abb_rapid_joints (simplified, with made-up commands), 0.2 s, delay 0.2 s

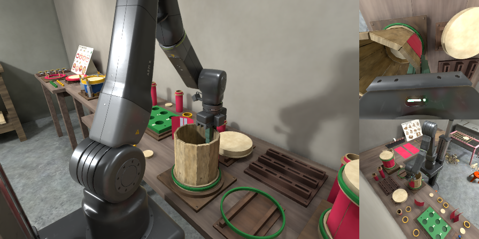R joints -16 32 105 0 44 107, 459 50 988, 0 0 -100, 100 -2 0, 9. Torso joints 536. Base. Camera -60 -371 1401, 59 67 -44, 74 -67 -2
MoveAbsJ [-16.4,31.9,104.5,0.1,43.6,107.3], v10, fine, tool0;
g_MoveTo 9.1;
Set_torso [535.8];
Set_base [0.0,0.0,0.0];

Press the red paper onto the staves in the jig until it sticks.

MoveAbsJ [-16.0,32.9,102.7,1.3,47.4,106.1], v40, fine, tool0;
g_MoveTo 8.3;
Set_base [-0.1,0.2,0.0];
